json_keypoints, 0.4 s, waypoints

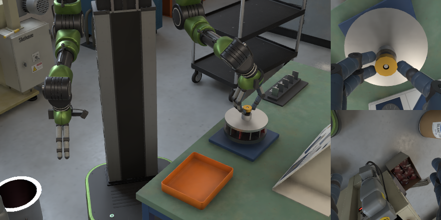R 398 -283 73, 27 -5 -96, 96 -9 27, 126, tips 0 -75 146, 12 74 147, -12 74 147. L 404 361 146, -1 0 -100, -17 99 0, 28, tips 0 24 145, 12 -23 146, -12 -20 146. Base. Camera 1739 -213 1084, -82 17 -55, 20 98 0
{"right": {"points": [365.7, -276.8, 188.7, 327.6, -276.2, 53.4, 467.7, -288.9, 92.8], "thumb": [0.0, -74.9, 145.6], "index": [11.5, 73.7, 146.7], "middle": [-11.5, 73.7, 146.7]}, "left": {"points": [404.5, 361.4, 265.5, 399.5, 384.9, 145.5, 407.5, 337.1, 145.6], "thumb": [0.0, 24.1, 144.7], "index": [11.5, -22.5, 145.9], "middle": [-11.5, -20.5, 145.6]}, "base": [0.0, 0.0, 0.000]}

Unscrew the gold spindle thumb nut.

{"right": {"points": [365.8, -277.0, 188.6, 327.8, -276.4, 53.3, 467.9, -289.1, 92.8], "index": [11.5, 73.6, 146.7], "middle": [-11.5, 73.6, 146.7]}, "left": {"points": [403.5, 361.9, 266.1, 419.4, 379.9, 146.1, 387.5, 343.2, 146.2], "thumb": [0.0, 23.5, 144.5], "index": [11.5, -22.3, 145.9], "middle": [-11.5, -20.3, 145.6]}, "base": [-0.2, 0.3, 0.000]}
